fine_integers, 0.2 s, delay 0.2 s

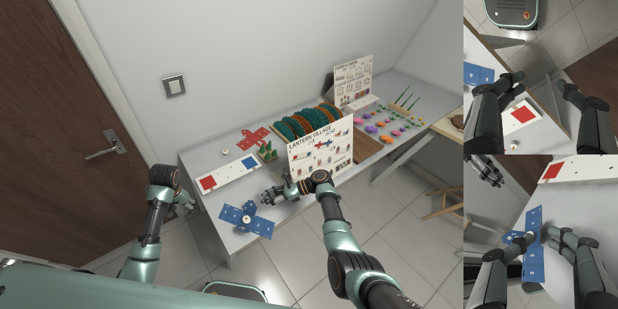R 490 -87 89, -13 83 -55, 83 -21 -51, 22, tips 0 -20 145, 12 19 147, -12 19 146. L 393 245 113, 0 0 -100, 1 100 0, 49, tips 0 34 145, 12 -33 147, -12 -33 147. Base. Camera 129 13 795, 64 8 -77, 13 -99 0
48985,-8697,8871,-18829,-11082,-4318,2160,0,-1978,14537,1151,1921,14662,-1152,1864,14636,39280,24468,11276,-82,-31398,13,4941,0,3387,14548,1152,-3261,14671,-1152,-3268,14669,0,0,0

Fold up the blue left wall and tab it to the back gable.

48607,-9247,8396,-18817,-10839,-4210,2176,0,-2006,14546,1151,1940,14635,-1152,1890,14621,41374,21529,10204,3121,-29992,1696,4970,0,3409,14550,1152,-3226,14664,-1151,-3204,14664,0,0,0
